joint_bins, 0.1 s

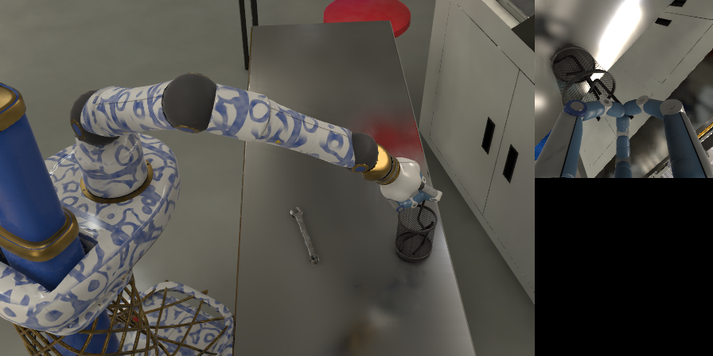R joints 103 57 45 87 -24 15 -26, 342 -606 893, 55 -39 -74, 58 -45 67, 0, tips 0 -7 131, 8 3 133, -9 3 133. Torso joints 516. Camera -619 -870 1855, 60 42 -68, 52 -85 -5

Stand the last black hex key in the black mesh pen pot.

128 130 127 128 128 126 128 0 128 128 128 128 128 128 128 128 128 128
